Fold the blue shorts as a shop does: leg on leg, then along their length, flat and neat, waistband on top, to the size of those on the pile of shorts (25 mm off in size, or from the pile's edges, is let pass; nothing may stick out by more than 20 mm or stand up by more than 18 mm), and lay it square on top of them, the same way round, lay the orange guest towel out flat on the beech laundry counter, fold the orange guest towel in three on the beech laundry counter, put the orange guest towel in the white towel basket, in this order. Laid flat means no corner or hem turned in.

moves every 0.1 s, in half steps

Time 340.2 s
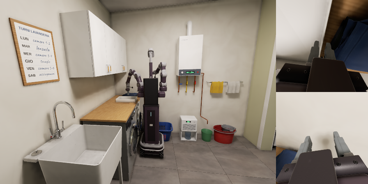C511 R576535873482521596598499519060e601493757 L450630841501600500515500599018e475516810

hold
hold
hold
L513494504501502501500
L523490510500504503496
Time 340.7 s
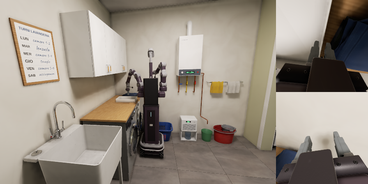C511 R576535873482521596598499519060e601493757 L451630841501600500515500599018e476515810

L533486514
L538486515500504500493
L541486518
L542486519500504500500
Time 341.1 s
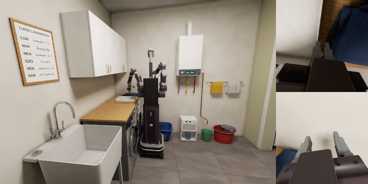C511 R576535873482521596598499519060e601493757 L458628845500600500518500598011e481514812

L544488520500504500500
L544492520501504499496
L544500523501504499500
L545508527
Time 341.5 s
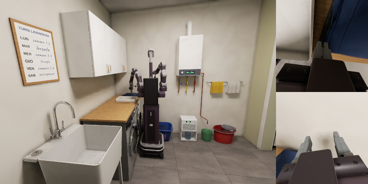C511 R576535873482521596598499519060e601493757 L467627849499600500520500598005e486513813

L548516530500502500500
L546522530500504500495
L538526523501504499500
L528526517
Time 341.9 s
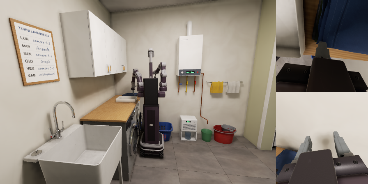C511 R576535873482522596598499519060e601493757 L476631855499600499523501597000e490516819

L516524509501502499500
L507524501
L504524498
L501522499
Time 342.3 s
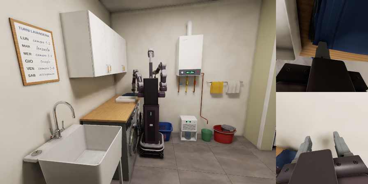C511 R576535873482522596598499519060e601493757 L478637857500600499523501597000e490520823

L501522499
L501522499
L503518497501500501500
L503512497
